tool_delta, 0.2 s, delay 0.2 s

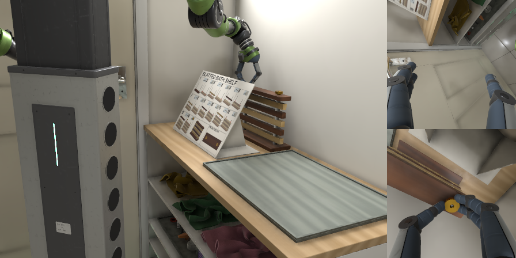R 236 244 1583, -1 100 1, -87 -2 49, 17, tips 0 -19 143, 12 14 145, -12 17 146. L -411 356 1340, 34 64 69, -28 77 -58, 126, tips 0 75 145, 12 -74 147, -12 -74 147. Base. Camera 475, 0 28 96, 100 -2 0

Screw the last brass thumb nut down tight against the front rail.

R498499498502500511505t500497500i500502500m500503501 L500500500t500500500i500500500m500500500
